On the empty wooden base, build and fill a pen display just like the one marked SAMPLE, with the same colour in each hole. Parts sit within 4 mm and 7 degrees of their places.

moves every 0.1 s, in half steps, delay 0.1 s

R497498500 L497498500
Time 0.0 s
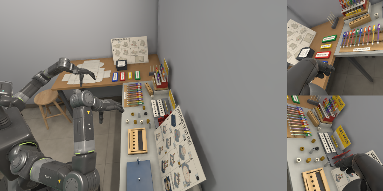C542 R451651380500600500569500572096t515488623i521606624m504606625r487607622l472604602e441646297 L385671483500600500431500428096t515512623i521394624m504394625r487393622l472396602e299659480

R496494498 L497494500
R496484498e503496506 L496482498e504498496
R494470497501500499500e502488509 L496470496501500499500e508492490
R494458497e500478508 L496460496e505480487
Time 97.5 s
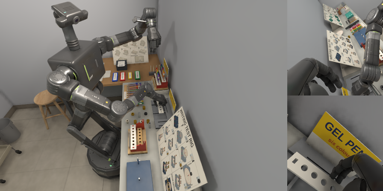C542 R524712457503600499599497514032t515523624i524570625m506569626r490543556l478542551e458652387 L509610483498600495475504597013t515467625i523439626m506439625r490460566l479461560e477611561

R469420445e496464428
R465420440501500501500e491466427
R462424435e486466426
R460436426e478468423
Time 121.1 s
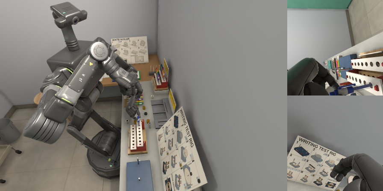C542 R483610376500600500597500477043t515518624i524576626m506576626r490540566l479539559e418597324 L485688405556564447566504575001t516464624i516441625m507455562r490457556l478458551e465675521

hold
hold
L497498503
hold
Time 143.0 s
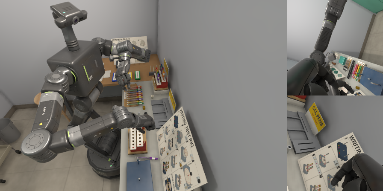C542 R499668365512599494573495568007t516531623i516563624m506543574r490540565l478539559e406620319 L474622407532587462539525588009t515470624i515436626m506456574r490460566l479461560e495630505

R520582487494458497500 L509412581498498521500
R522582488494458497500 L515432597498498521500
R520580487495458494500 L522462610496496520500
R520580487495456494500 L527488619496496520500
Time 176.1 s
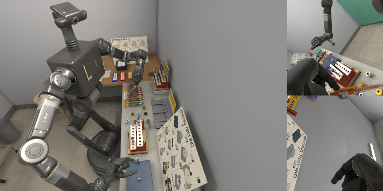C542 R485673322599484497496458591009t515530624i516564625m506544574r490541566l479539560e389635321 L482669466506595470534527590002t515466624i516443625m507455563r490457556l478459551e451661561

L514502387494500478500e545540404
L508504387496498474500e538536403
L502506390496498471500e530532405
Re506496497 L491508389497496467500e520530403
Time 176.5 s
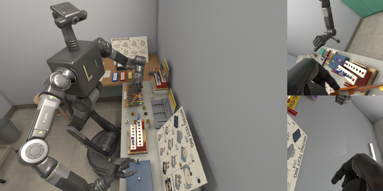C542 R485673322599484497496458591009t515530624i516564625m506544574r490541566l479539560e389635321 L485670443521592468538523590002t515466624i516443625m507455563r490457556l478459551e461669543

L481508390497494464500e510530404
L472508395498494462500e499530404
L468510402498492462500e487530406
L465510405499492460500t503488497i502510497e479528406
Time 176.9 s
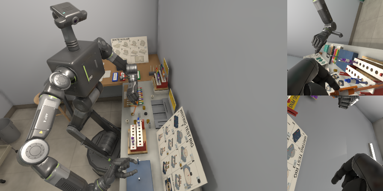C542 R485673322599484497496458591009t515530624i516564625m506544574r490541566l479539560e389634320 L482672421544584469539514591002t515466624i516443625m507455563r490457556l478459551e464675523

L463510406499492460500
L466512412499492460500
L470516422499492466500
L480526451498496477500t501490497i501512496
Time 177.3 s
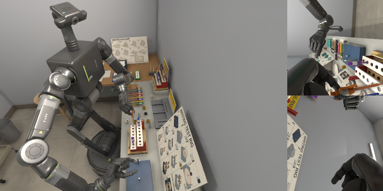C542 R485673322599484497496458591009t515530624i516564625m506544574r490541566l479539560e389634320 L476674402566569472536503593001t516465624i517442626m507455563r490457556l478459551e459680505

L490532480
L499524499
hold
hold
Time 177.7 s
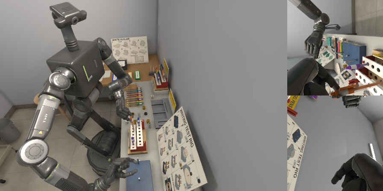C542 R485673322599484497496458591009t515530624i516564625m506544574r490541566l479539560e389634320 L474679397571564473535501594002t516465624i516442626m507455563r490457556l478459551e455682501

hold
L499500501501496501500
L497498503501492504500
L497498503503488506500
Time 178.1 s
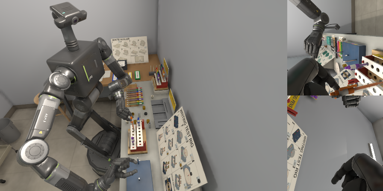C542 R485673322599484497496458591009t515530624i516564625m506544574r490541566l479539560e389634320 L474679397571565474533501594002t516465624i516442626m507455563r490457556l478459551e455682500

L497500503503488506500
L499506501
L499512501
L500510503
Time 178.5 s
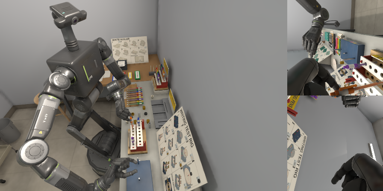C542 R485673322599484497496458591009t515530624i516564625m506544574r490541566l479539560e389634320 L474680397571568480527501596002t516465624i516442626m507455563r490457556l478459551e452683498

hold
hold
hold
L501504501
L501510501500498503500
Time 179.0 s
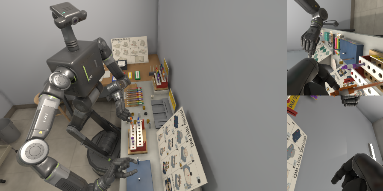C542 R485673322599484497496458591009t515530624i516564625m506544574r490541566l479539560e389634320 L474681398571568479527501596002t516465624i516442626m507455563r490457556l478459551e452683498

L501512501
L501510501t500489496
hold
hold
